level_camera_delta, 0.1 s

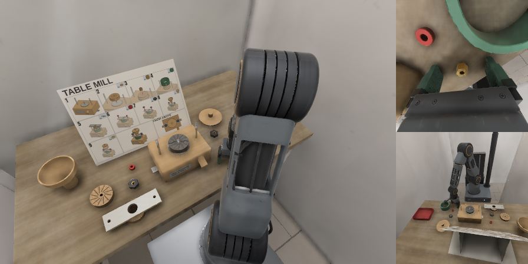R 134 646 402, 0 100 0, 99 0 -17, 89. Base. Camera 662, 0 76 65, 100 0 0

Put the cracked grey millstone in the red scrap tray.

R500478500 B500500500
